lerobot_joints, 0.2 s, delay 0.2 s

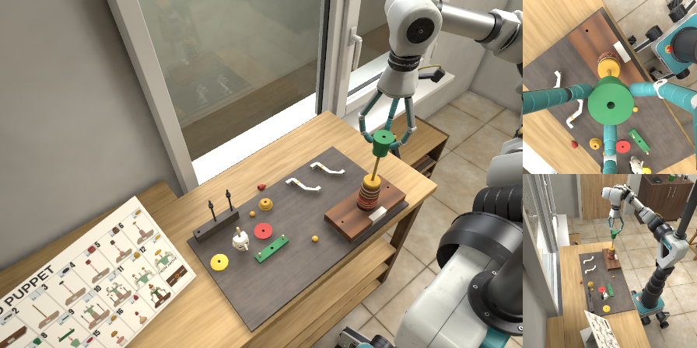R joints 134 71 -101 117 -64 108 120, 352 -282 330, -1 1 -100, -33 94 2, 45, tips 0 -29 199, 26 15 199, -24 15 199. Torso joints 313. Base. Camera 67 329 950, 51 -40 -76, -68 -73 -7
{"j1.pos": 134.4, "j2.pos": 70.9, "j3.pos": -100.9, "j4.pos": 117.3, "j5.pos": -64.4, "j6.pos": 108.1, "j7.pos": 119.8, "grip.pos": 26, "thumb_x.pos": 0.0, "thumb_y.pos": -28.6, "thumb_z.pos": 198.5, "index_x.pos": 26.0, "index_y.pos": 15.4, "index_z.pos": 199.1, "middle_x.pos": -24.5, "middle_y.pos": 14.7, "middle_z.pos": 198.7, "t1.pos": 313.4, "forward.pos": 0.0, "left.pos": 0.0, "turn_left.pos": 0.0}

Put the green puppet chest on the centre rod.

{"j1.pos": 132.2, "j2.pos": 72.4, "j3.pos": -101.7, "j4.pos": 119.4, "j5.pos": -66.5, "j6.pos": 105.9, "j7.pos": 119.8, "grip.pos": 18, "thumb_x.pos": 0.0, "thumb_y.pos": -13.0, "thumb_z.pos": 194.3, "index_x.pos": 5.8, "index_y.pos": 1.8, "index_z.pos": 193.0, "middle_x.pos": -4.6, "middle_y.pos": 2.9, "middle_z.pos": 192.3, "t1.pos": 313.4, "forward.pos": 0.0, "left.pos": 0.0, "turn_left.pos": 0.0}
